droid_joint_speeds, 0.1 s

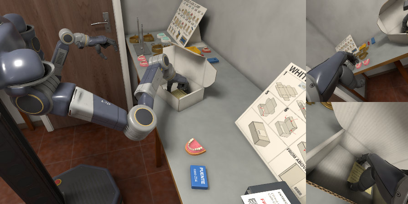R joints 28 66 -72 75 38 -71 41, 639 -133 17, 0 0 -100, 100 3 0, 69, tips 15 6 124, 24 90 125, 7 90 125, -10 43 56, -22 42 51. L joints 62 21 -44 133 29 -80 -2, 465 253 134, 47 -4 -88, -88 8 -47, 60, tips 15 -10 124, 24 -84 125, 6 -85 125, -10 -40 66, -21 -39 59. Torso joints 533. Base. Camera 123 -757 598, 40 67 -62, 84 -54 -3

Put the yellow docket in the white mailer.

[0.00, 0.00, 0.00, 0.00, 0.00, 0.00, 0.00, 0.43, 0.006, -0.079, 0.004, 0.002, 0.030, -0.001, 0.000, 0.034, 0.003, 0.000, 0.000, 0.000, 0.000, 0.000, 0.000, 0.00, 0.00, 0.00, 0.00, 0.00, 0.00, 0.00, 0.38, 0.000, 0.000, 0.000, 0.000, 0.000, 0.000, 0.000, 0.000, 0.000, 0.000, 0.000, 0.000, 0.000, 0.000, 0.000, 0.000, 0.000, 0.000, 0.00]
